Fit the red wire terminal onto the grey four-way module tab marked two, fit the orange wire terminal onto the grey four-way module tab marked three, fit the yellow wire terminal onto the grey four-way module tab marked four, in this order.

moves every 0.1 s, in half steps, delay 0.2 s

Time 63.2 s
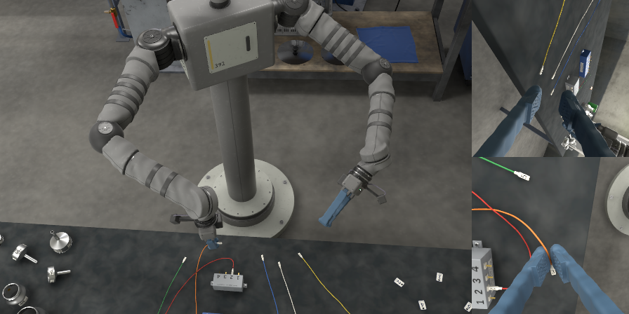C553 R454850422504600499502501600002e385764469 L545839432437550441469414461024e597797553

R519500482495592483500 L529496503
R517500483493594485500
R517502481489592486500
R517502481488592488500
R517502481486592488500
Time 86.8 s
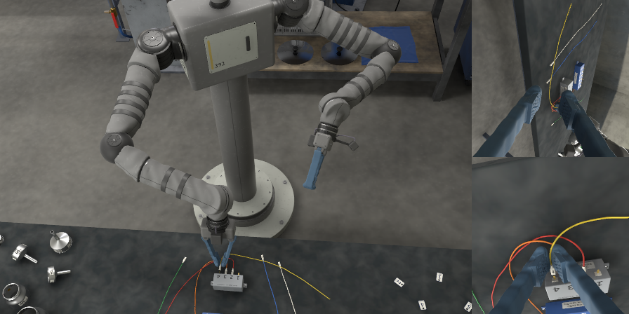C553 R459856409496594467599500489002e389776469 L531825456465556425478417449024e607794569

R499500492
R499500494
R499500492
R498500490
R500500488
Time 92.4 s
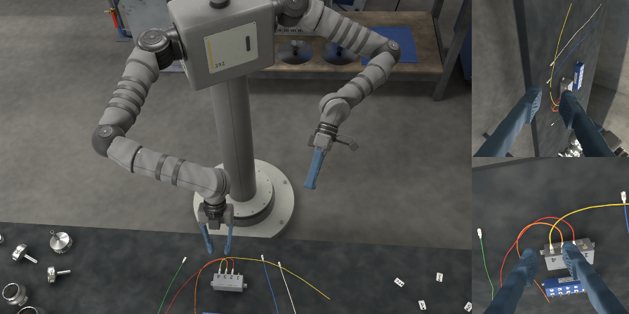C553 R459835415497594466599500490048e385765469 L531825456465556425478417449024e607794569

R502456534
R501472520
hold
hold
hold
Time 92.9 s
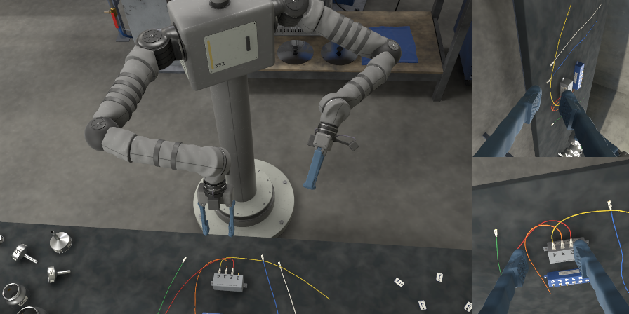C553 R460827422497594467599500490060e383761469 L531825456465556425478417449024e607794569

hold
hold
hold
hold
hold
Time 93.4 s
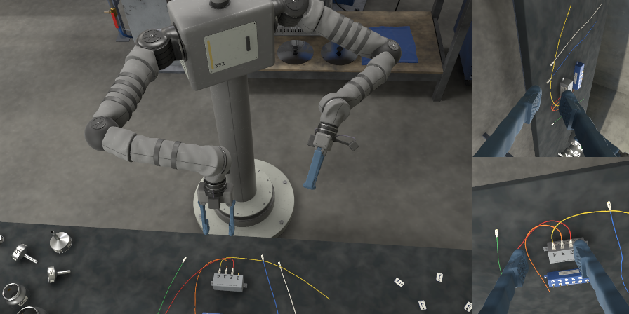C553 R460826422496594467599500490060e383760469 L531825456465556425478417449024e607794569

hold
hold
hold
hold
hold
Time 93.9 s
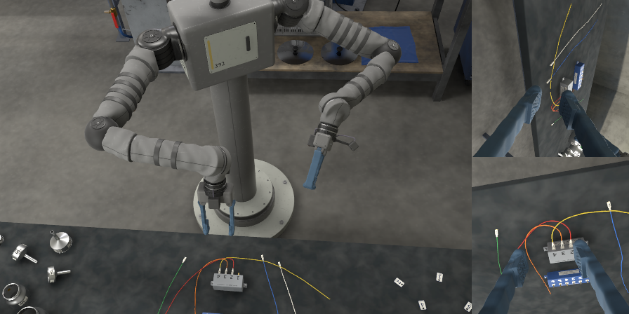C553 R460826422496594467599500490060e383760469 L531825456465556425478417449024e607794569

done
